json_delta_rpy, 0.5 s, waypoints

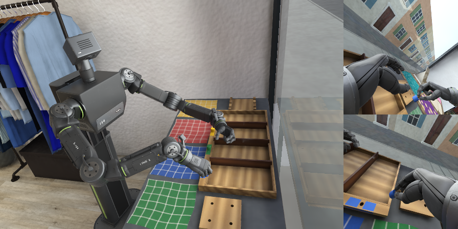R 637 -36 130, -2 35 -94, 100 6 0, 2, tips 13 31 104, 20 45 105, 5 47 105, -8 35 51, -18 34 46. L 651 144 171, 0 -100 0, -100 0 0, 36, tips 13 -15 104, 20 -64 105, 5 -64 105, -8 -34 56, -18 -33 51. Base. Camera 991 -697 844, -50 71 -49, 85 50 -15

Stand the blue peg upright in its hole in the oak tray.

{"right": {"position": {"x": 7.7, "y": 26.2, "z": 19.7}, "rotation": {"roll": 21.3, "pitch": 1.3, "yaw": -1.2}, "grip": 0.00, "thumb": {"thumb_x": -0.4, "thumb_y": 2.5, "thumb_z": -0.8}, "index": {"index_x": -0.8, "index_y": -0.7, "index_z": -0.1}, "middle": {"middle_x": -0.2, "middle_y": -1.6, "middle_z": -0.6}, "ring": {"ring_x": -0.1, "ring_y": 0.1, "ring_z": -0.1}, "little": {"little_x": 0.2, "little_y": 0.1, "little_z": 0.0}}, "left": {"position": {"x": -0.1, "y": 0.0, "z": 0.0}, "thumb": {"thumb_x": 0.1, "thumb_y": 0.1, "thumb_z": -0.1}, "index": {"index_x": 0.0, "index_y": 0.2, "index_z": 0.0}, "middle": {"middle_x": 0.0, "middle_y": -0.7, "middle_z": 0.2}, "ring": {"ring_x": 0.0, "ring_y": -0.1, "ring_z": 0.1}, "little": {"little_x": 0.2, "little_y": 0.0, "little_z": 0.1}}, "base": {"forward": 0.0, "left": 0.1, "turn_left": 0.0}}
